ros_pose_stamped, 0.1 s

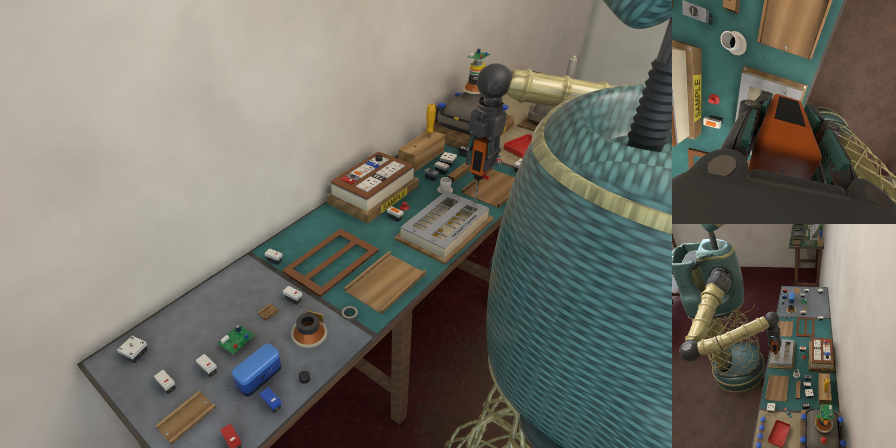R 410 -576 203, 2 0 -100, -98 18 -2, 41. Camera 63 655 933, 46 -65 -61, -84 -54 -6
pose: {position: {x: 0.4104, y: -0.5760, z: 0.2028}, orientation: {x: -0.639, y: 0.769, z: -0.009, w: 0.008}}
gripper: {position: 0.0415}

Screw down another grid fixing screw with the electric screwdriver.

pose: {position: {x: 0.4099, y: -0.5774, z: 0.1925}, orientation: {x: -0.639, y: 0.770, z: -0.008, w: 0.009}}
gripper: {position: 0.0247}
